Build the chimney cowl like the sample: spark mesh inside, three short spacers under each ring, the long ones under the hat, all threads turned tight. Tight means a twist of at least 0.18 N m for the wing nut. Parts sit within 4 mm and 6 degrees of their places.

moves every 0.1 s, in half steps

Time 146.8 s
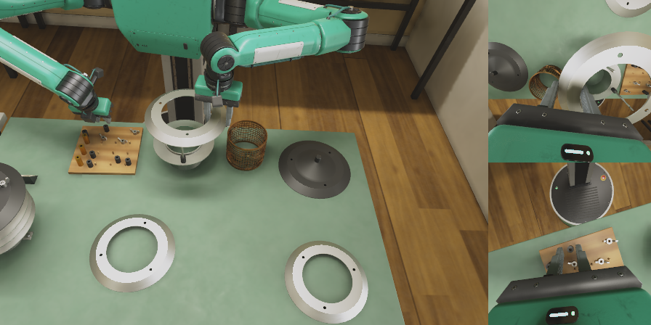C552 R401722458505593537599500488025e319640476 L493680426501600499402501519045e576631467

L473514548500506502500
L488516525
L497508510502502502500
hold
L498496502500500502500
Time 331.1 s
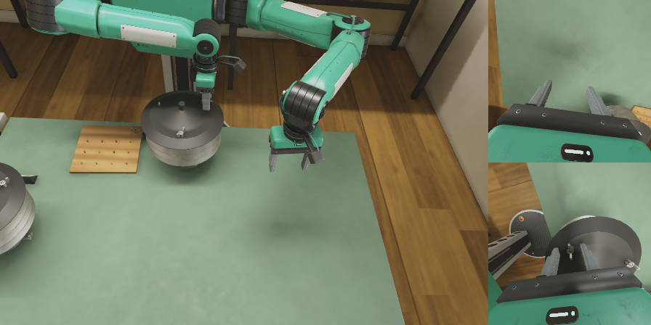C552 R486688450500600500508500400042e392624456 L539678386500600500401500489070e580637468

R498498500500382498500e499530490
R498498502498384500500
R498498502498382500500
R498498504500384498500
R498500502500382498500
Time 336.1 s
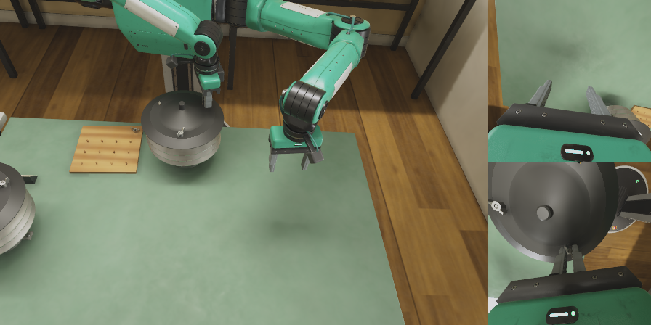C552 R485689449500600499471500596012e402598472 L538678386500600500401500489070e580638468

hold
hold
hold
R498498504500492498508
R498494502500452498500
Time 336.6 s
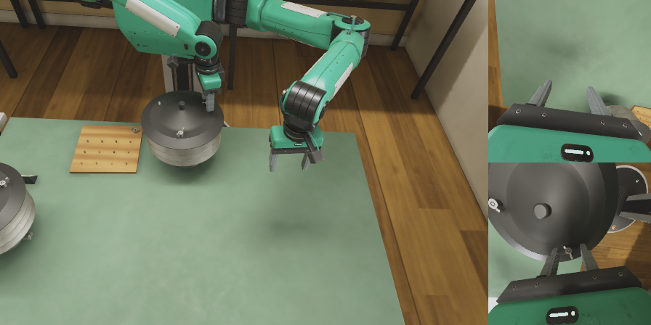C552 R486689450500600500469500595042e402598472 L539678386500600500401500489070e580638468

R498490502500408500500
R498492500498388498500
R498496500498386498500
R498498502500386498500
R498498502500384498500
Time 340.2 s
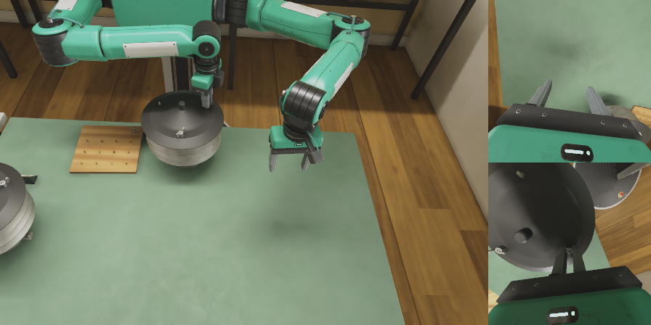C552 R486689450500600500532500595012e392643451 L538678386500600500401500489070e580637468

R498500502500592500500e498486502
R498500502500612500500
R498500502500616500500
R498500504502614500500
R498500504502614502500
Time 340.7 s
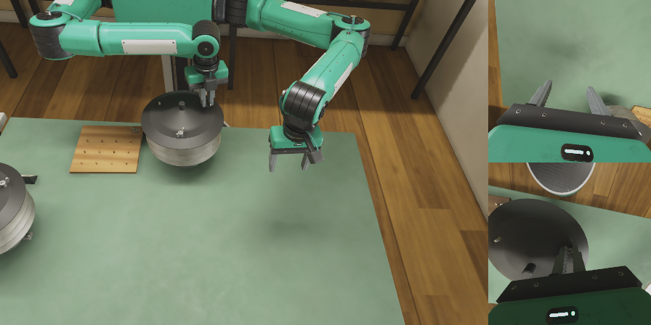C552 R486689450500600499597500525012e392638452 L538678386500600500401500489070e580637468

R500500504502616502500e504478506
R500500504502614500500
R500500504500614500500
R500500504500614500500
R500500504502614500500
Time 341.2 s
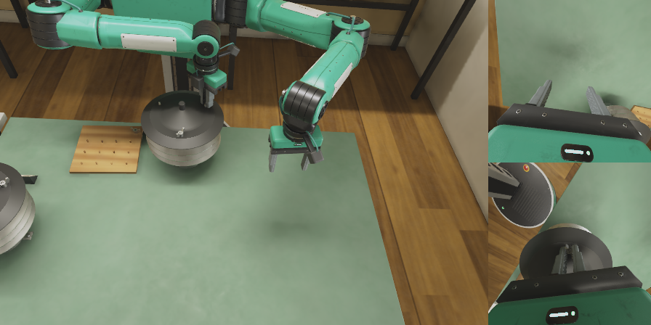C552 R486689450500600499574500433012e392632453 L538678386500600500401500489070e580638468

R500500504502614500500
R500502504502614500500e505474508
R500502504502614500500
R502502504502616500500
R502502504502614502500
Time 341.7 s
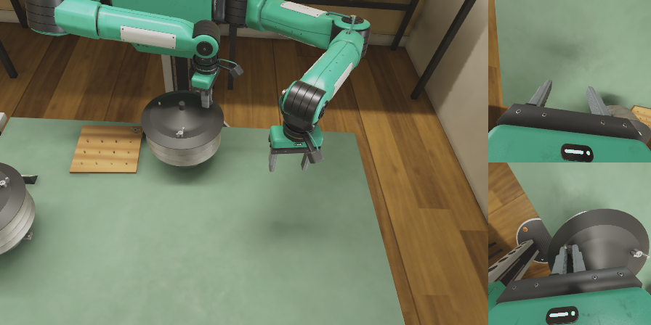C552 R485689450500600499474499403012e392624456 L538678386500600500401500489070e580637468

R502502504502614502500
R502502504500616500500
R500502504500614500500e511464517
R500502504500614500500
R500502504502614502500
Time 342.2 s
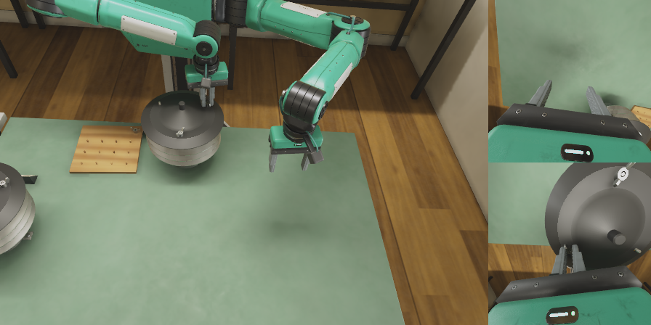C552 R486689450500600499401500488012e394614460 L538678386500600500401500489070e580638468

R500502504502614502500
R500502504502614502500
R500502506500616502500
R500502506500616502500
R500502506502606502500
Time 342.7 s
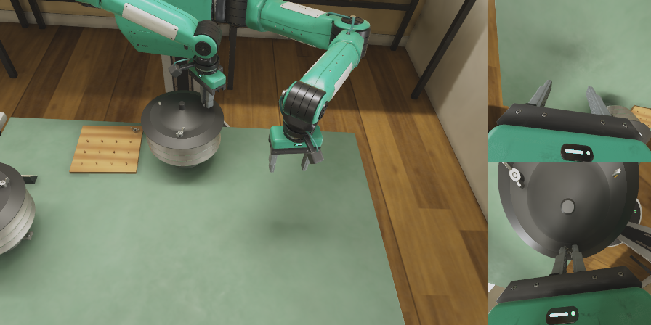C552 R486689449500600499445501583012e399603467 L538678385500600500401500489070e580638468

R500502506502566502500
R500502506500524500522
hold
hold
hold
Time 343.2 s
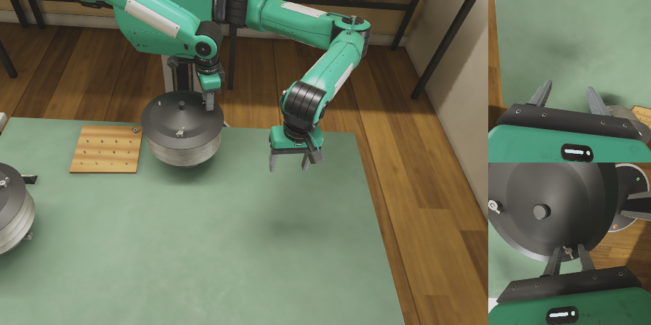C552 R486690450500600499471501596034e401600470 L539678386500600500401500489070e580638468

R498496502500490500508
R498494502500450500500
R498490502500406500500
R496492500500386498500
R496496500500384498500
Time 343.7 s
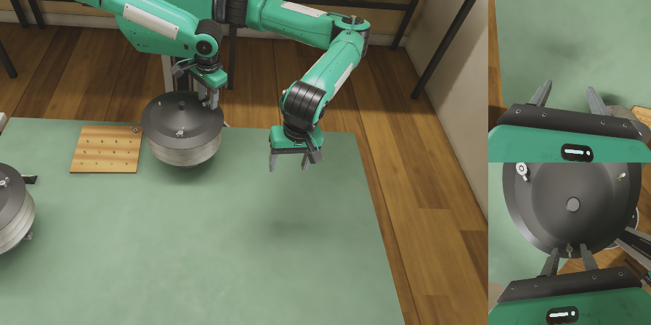C552 R486688450500600500423500563042e397606465 L538678386500600500401500489070e580638468

R498498502498384498500
R500498502498384498500
R498500504498382500500e495538480
R498500502498382500500
R498498502500384498500
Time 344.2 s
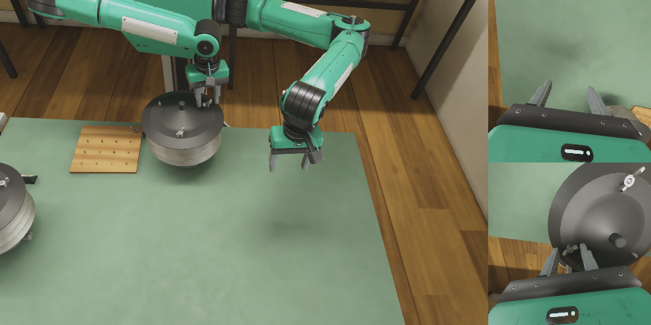C552 R486688450500600499405500468042e394617459 L538678386500600500401500489070e580638468

R498498502500384498500
R496498502500382498500
R498498502498384500500
R498498502498384498500
R498500502500384498500e499528490
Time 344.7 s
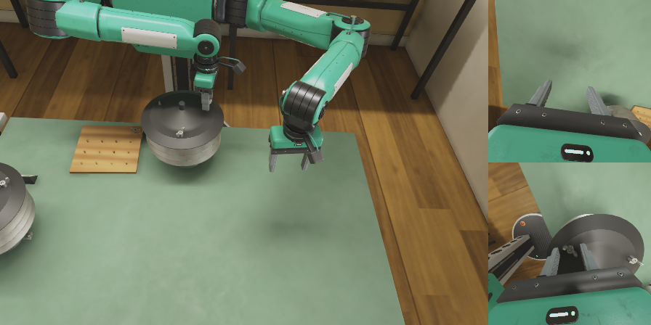C552 R486688450500600500498500400042e392627455 L538678386500600500401500489070e580638468

R498500502500384500500
R498498502498384500500
R498498502498384498500
R498498502500382498500
R498498502500382500500
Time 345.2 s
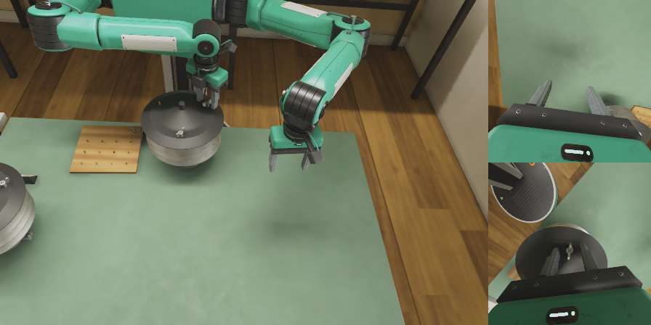C552 R486688450500600500588500453042e392634453 L538678386500600500401500489070e580637468

R498498502498382500500
R498498502498384498500
R498500502500384498500
R498498502500384500500
R498498502498384500500
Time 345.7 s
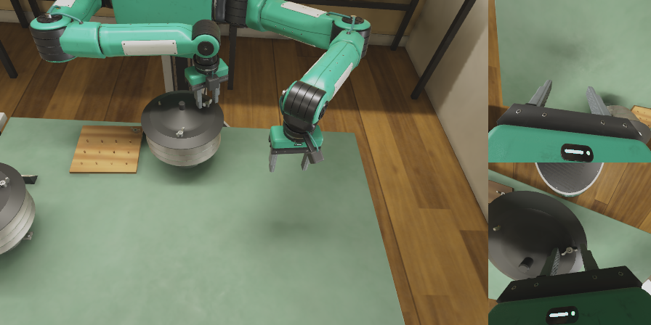C552 R486688450500600500581500559042e392640451 L538678386500600500401500489070e580637468

R498498502498384500500
R498498504500390498500
R498498502500434500500
R496500502498478500500
R498498502
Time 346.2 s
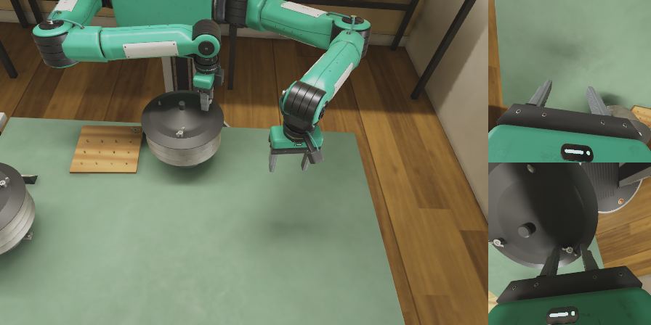C552 R486688450500600500520500598042e393643451 L538678386500600500401500489070e580637468

R498498502500500500500
hold
hold
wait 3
R498502502500500500488
R500504502500500500460
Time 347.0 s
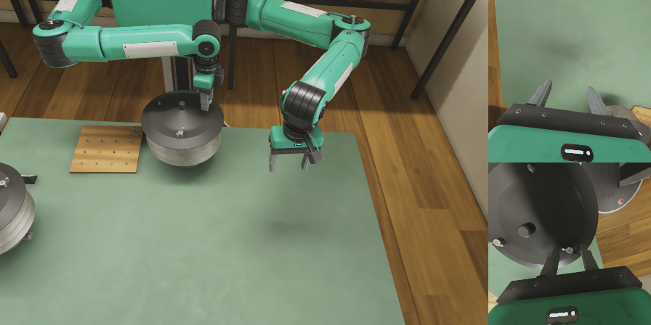C552 R486689450500600500519500598039e393644451 L538678386500600500401500489070e580637468

R500502502500500500461
hold
hold
R498500502500508498500
R498500502500544500500
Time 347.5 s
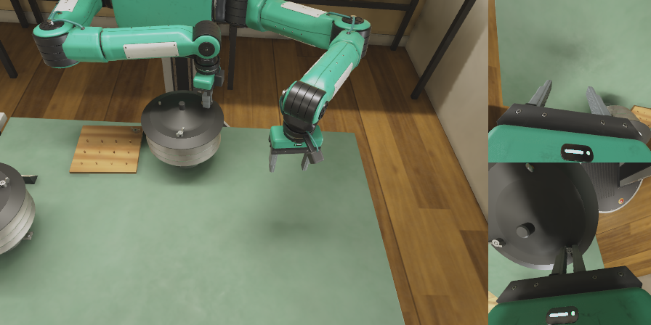C552 R486689450500600500522500598012e393644451 L538678386500600500401500489070e580637468

R498500502500582500500e500486502
R498500502500598500500
R498498504500604500500
R498498504502604500500
R498498504502602502500
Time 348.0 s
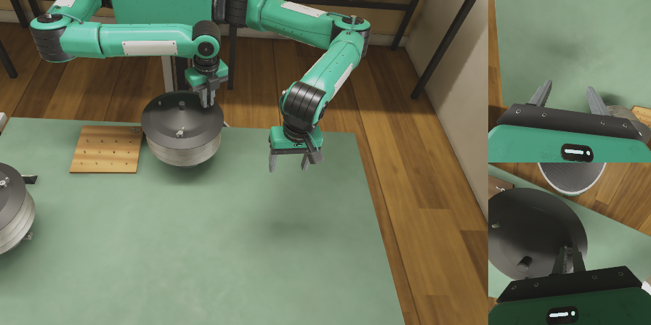C552 R486689450500600499589500545012e392640452 L538678385500600500401500489070e580637468

R498498504502604502500
R500498504502604500500
R500498504500604500500
R500498504500604500500
R500498504502604500500e502478506
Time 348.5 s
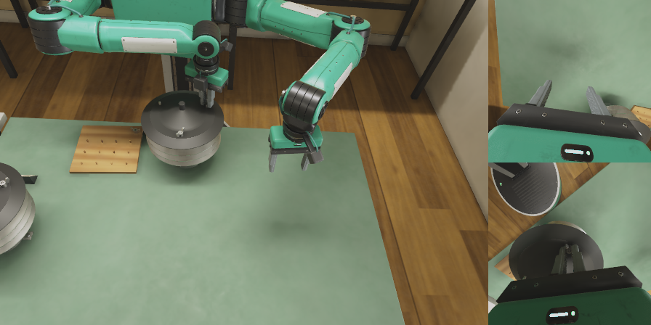C552 R486689449500600499586500449012e392635452 L538678386500600500401500489070e580637468

R500498504502602500500
R500498504500604500500
R502498504500602500500
R502498504502598500500
R502498504502592500500
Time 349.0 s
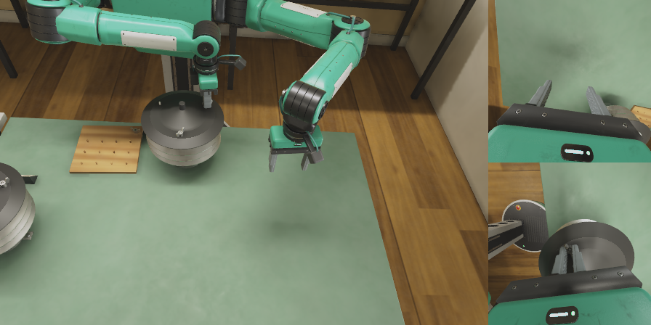C552 R486689450500600500517500401012e392629454 L538678386500600500401500489070e580638468

R500498504500584500500
R500498504500574500500
R500498504500560500500
R500498504500548500500
R500498504500528500500
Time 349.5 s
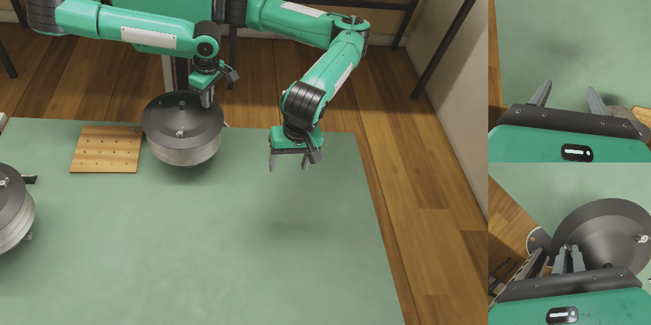C552 R486689450500600500448500415012e393624456 L538678386500600500401500489070e580638468

hold
R500498504500504500500
hold
hold
R500498504500500500510
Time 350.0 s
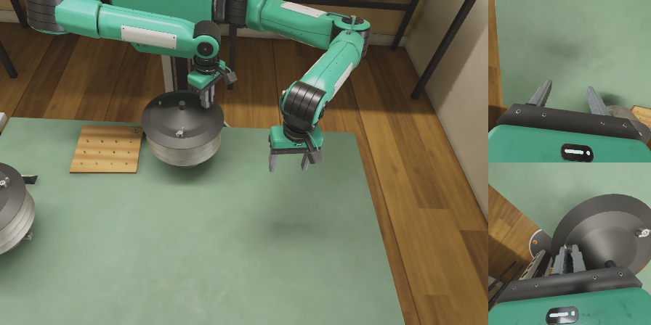C552 R486689450500600500443500418012e393624456 L538678386500600500401500489070e580638468

hold
hold
hold
hold
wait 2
R498498502500500500478
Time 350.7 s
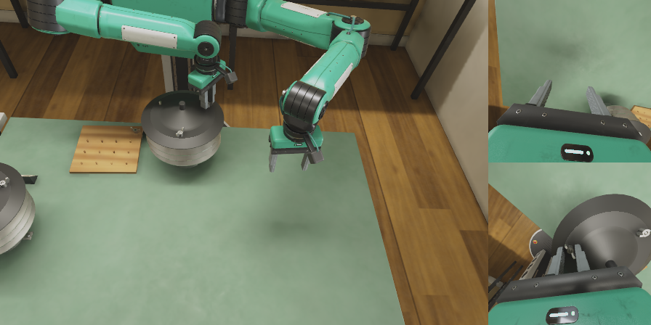C552 R486689450500600500444500417022e393624456 L538678386500600500401500489070e580638468

hold
hold
hold
R498498504500502500500
R498498504500512500500
R498498504500522500500
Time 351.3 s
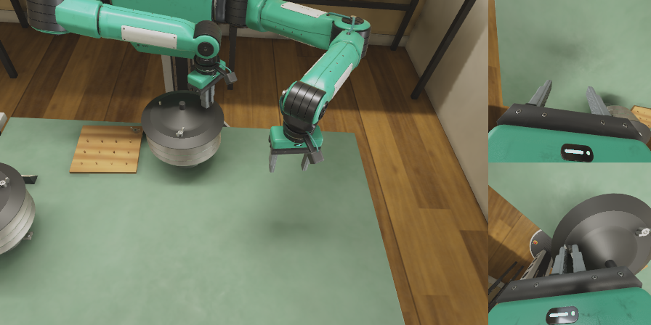C552 R486689450500600500441500419012e393623456 L538678385500600500401500489070e580638468

R498498504500524500500
R500498504500522500500
hold
hold
hold
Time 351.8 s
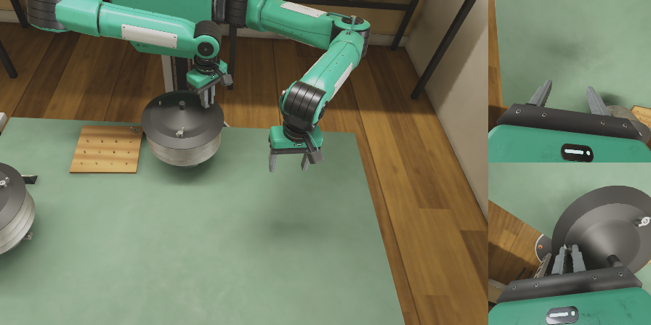C552 R486689450500600499431499428012e393622456 L538678385500600500401500489070e580638468

R498498504500504500510
hold
hold
hold
R498488502
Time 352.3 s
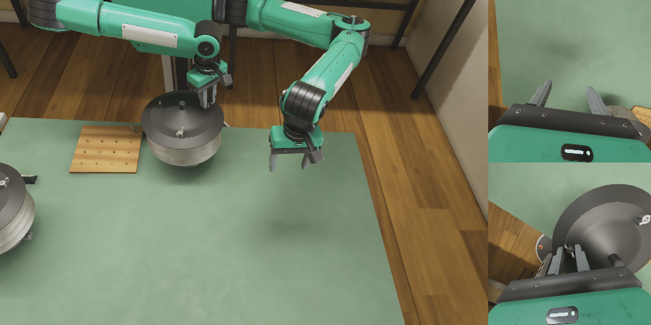C552 R486689450500600499430499429022e393622457 L539678386500600500401500489070e580638468

R496468502
R490458503500496500500
R480462505500488500503
R466476506500466498500e468494500
R450488507500436498500
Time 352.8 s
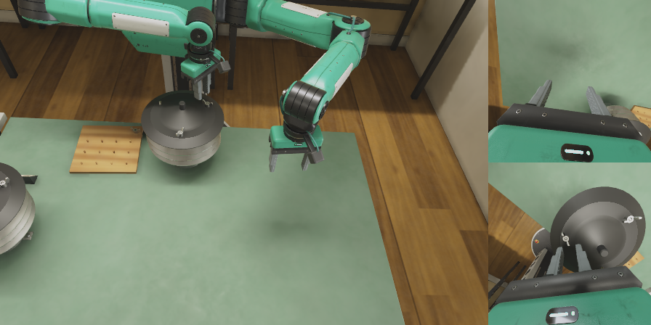C552 R481681450500600500445500417025e388619458 L539678386500600500401500489070e580638468

R436496508500414500500
R427500511498402500500
R423502511498400500500
R421502512500400500500
R421502514500400500500
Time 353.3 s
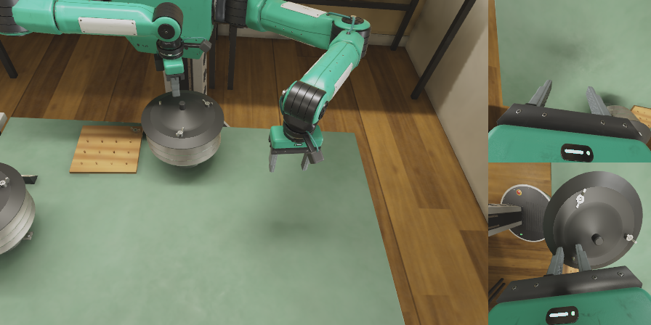C552 R460681453500600500534499406025e369627456 L538678386500600500401500489070e580638468

R421502514500400500500
R421500512498400500500e427530511
R421500512498400500500e427528515
R421502514500398502500e427532517
R423504511500398502500
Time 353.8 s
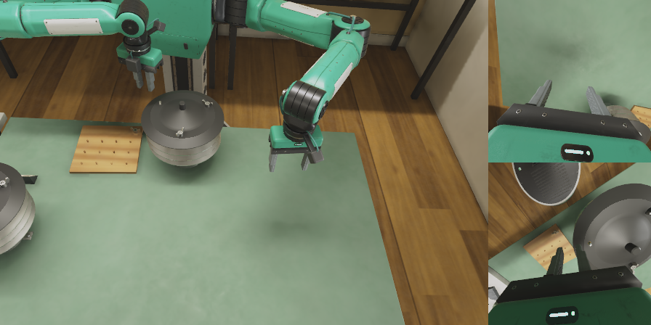C552 R441682456501600499594499465025e348635459 L538678386500600500401500489070e580637468

R430506509500398500500
R442508508500400500500
R453524509498408502500
R457544509498418502500e463544515
R468566506500424500500e467548514
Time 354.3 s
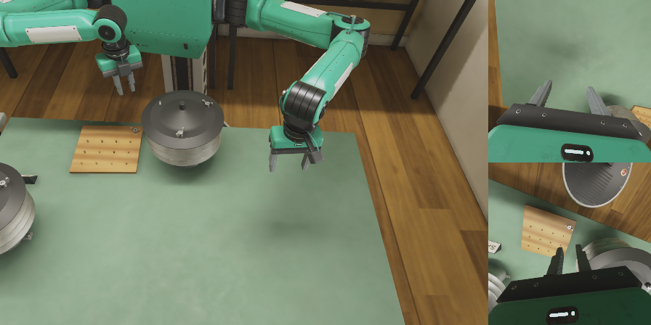C552 R425690457500600499582500557025e333647464 L539678386500600500401500489070e580637469

R482590503500424500500
R496598502500430500500
R504596502500444500500
R504590504498464500500
R504584504
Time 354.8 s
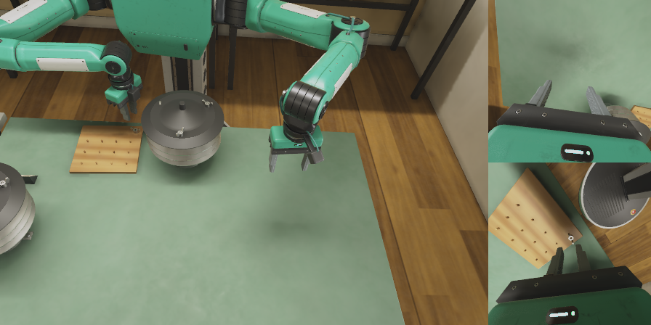C552 R425716458500600500544500590025e331663465 L538678385500600500401500489070e580638468

R502572502
R502552502500500500500
R500530502
hold
hold
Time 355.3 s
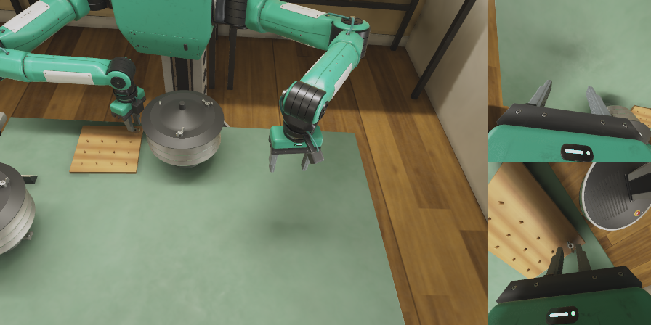C552 R425726458500600500544500590025e332671465 L538678386500600500401500489070e580638468

hold
hold
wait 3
R500514504500498500500
R502528504
R502530504
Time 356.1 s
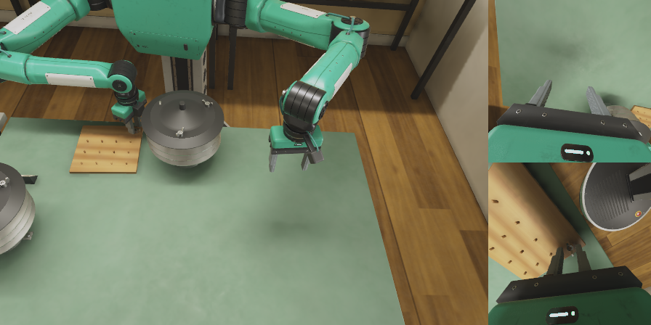C552 R425730458500600500543500590025e332672465 L538678386500600500401500489070e580638468

R500526504
R498516502
hold
R498498502
R498498502500498500475
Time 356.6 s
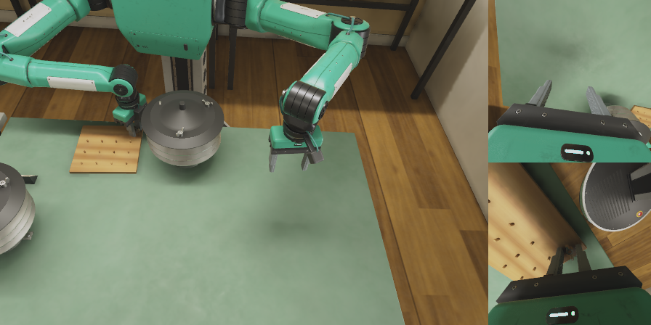C552 R425733458500600500543500590025e332675466 L538678386500600500401500489070e580638468

R498498502
hold
hold
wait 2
R498478502
R500452502
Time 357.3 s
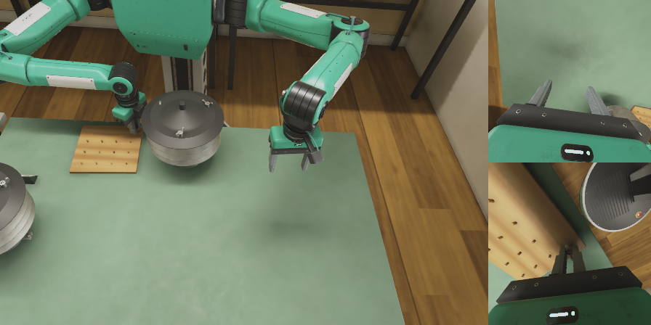C552 R425730458500600500542500591013e332674465 L538678385500600500401500489070e580638468

R500426500
R504408500500502500500
R514398497500504500500e515440487
R526396492500506500500e527434480
R537400487500510500500
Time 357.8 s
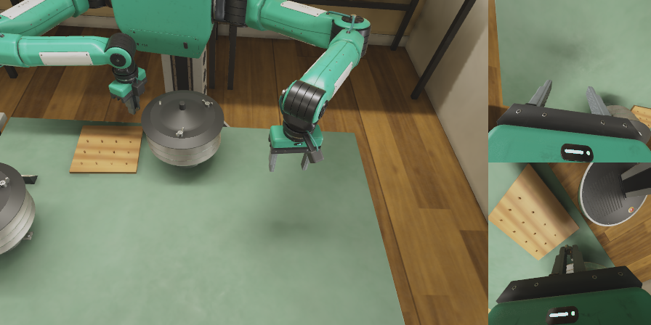C552 R430704456500600500546500589013e336659462 L538679386500600500401500489070e580637469

R545402485500512500500
R549404483500512500500
R553412482500512500500
R567434477500512498500
R574464475500512498500
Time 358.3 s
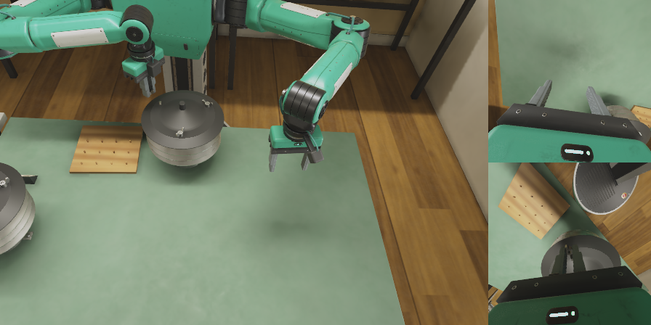C552 R446682450500600500556500583013e352645456 L538678386500600500401500489070e580638468

R557496480
R531516490498504500500
R510514497
R500504502
hold
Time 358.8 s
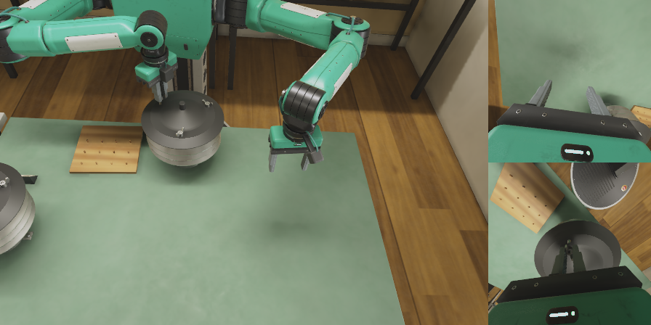C552 R453684448500600500558500581013e361644453 L538678386500600500401500489070e580638468

hold
hold
hold
hold
R494506504
R491514509
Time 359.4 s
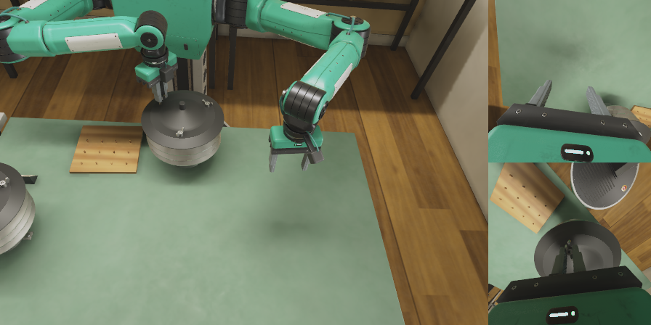C552 R453685448500600500558500581013e360645453 L538678386500600500401500489070e580638468

R490514507
R494510504
R498508502
R500510502
R500510502
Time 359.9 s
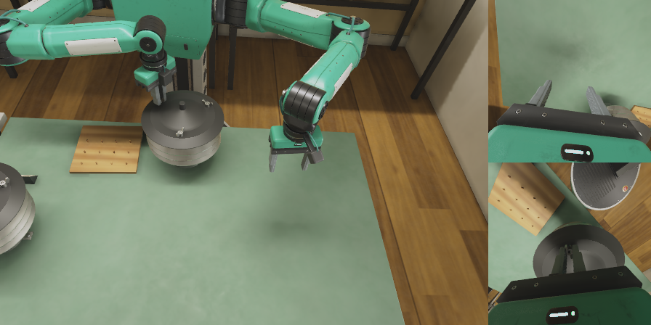C552 R452688449500600500558500581013e359647453 L538678386500600500401500489070e580638468

R498512502
R498506502
hold
hold
R498502502500546500500
R498502502500592500500
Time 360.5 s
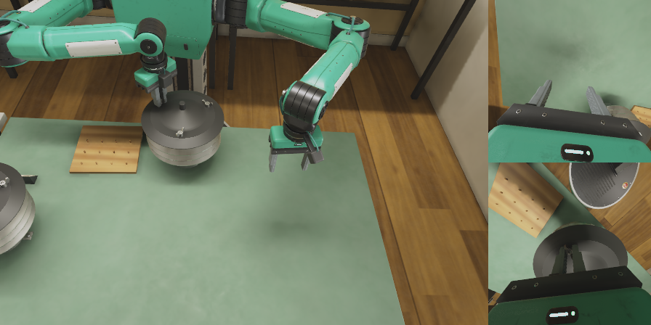C552 R452689449500600500569500573012e359647453 L538678386500600500401500489070e580638468

R498502502502608500500e496484502
R500502504502610500500
R500502504500610500500
R500502504502610500500
R500502504502612500500
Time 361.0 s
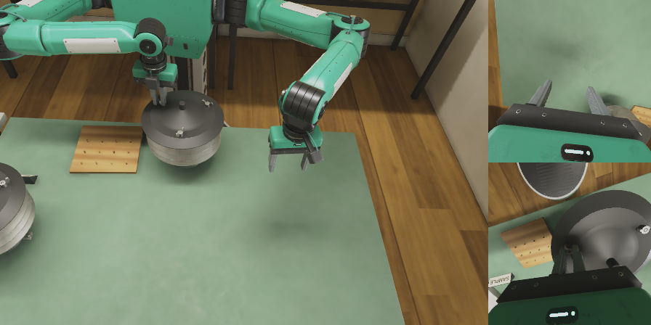C552 R451689449500600500598500479012e358642454 L538678386500600500401500489070e580638468

R502502504502612500500
R502502504502610500500e500478504
R502502502500610500500
R502502502500610500500
R504502502500612498500
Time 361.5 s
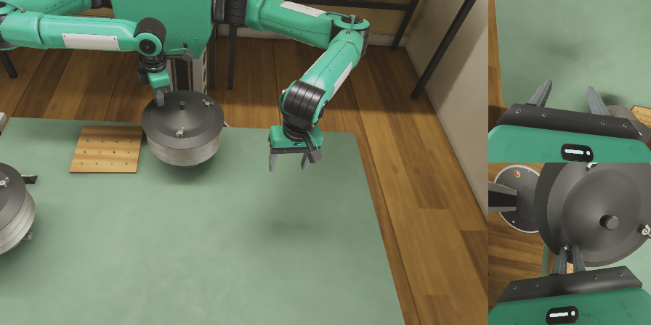C552 R451690449500600500531500405012e358636455 L538678386500600500401500489070e580638468

R504502500500610498500
R504502500500610500500
R504502500500610500500
R504502498500612500500e502474506
R504502498500612500500
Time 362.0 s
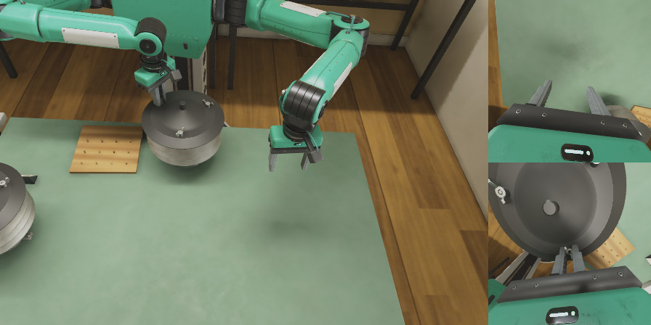C552 R451690449500600500434500425012e359630457 L538678386500600500401500489070e580638468

R504502498500610498500
R502502498500610498500
R502502498500610500500e505470510
R502502498500610500500
R502502498500610500500
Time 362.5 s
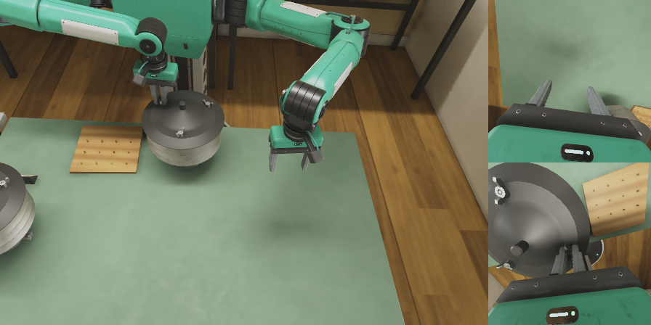C552 R452690449500600500402500519012e360622460 L539678386500600500401500489070e580638468

R500502498502610500500
R500502498502610500500
R500502500500610500500
R500502500500604500500
R498502500500564500500
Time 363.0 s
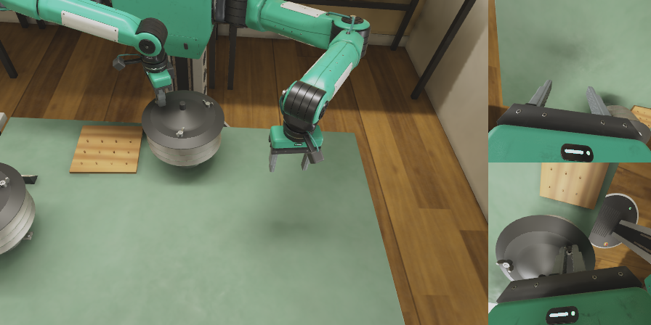C552 R452690449500600500456500590012e361614463 L538678386500600500401500489070e580638468

R498502500500524500522
hold
hold
hold
hold
hold
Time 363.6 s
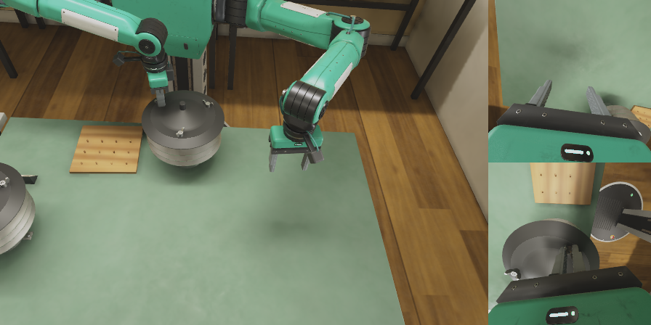C552 R452690449501600500474501597012e362613463 L538678386500600500401500489070e580638468

R498500502
hold
R500498502500492500508
R500492502500452500500
R500488500500408500500e493524488
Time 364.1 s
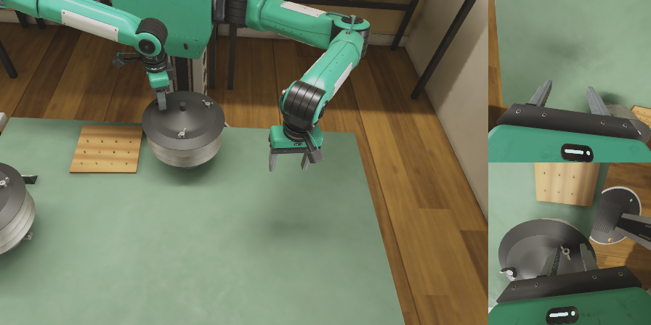C552 R452689449500600500460500592042e361614463 L538678386500600500401500489070e580638468

R496490502498388500500
R496494504498388498500
R498498502500386498500
R498498500500386500500
R498498502498388500500
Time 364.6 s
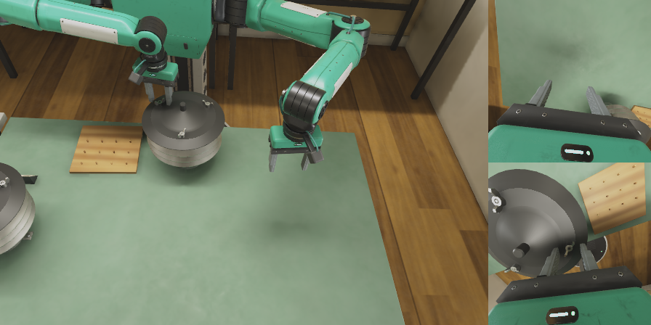C552 R452688449500600500400500509042e359623459 L538678386500600500401500489070e580637468

R498498502498386498500
R498500502498386498500
R498500502498388498500e497528492
R498498502500388500500
R500498502500386500500
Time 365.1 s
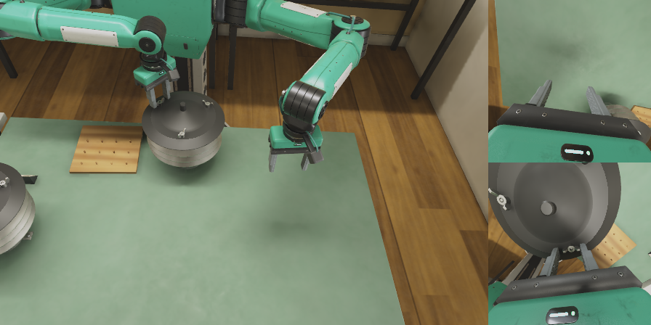C552 R451688449500600500445500416042e358631457 L538678386500600500401500489070e580638468

R500498504498384498500
R500500504498386498500
R498500504500386500500
R500498506500386500500e502524494
R498498504500384498500
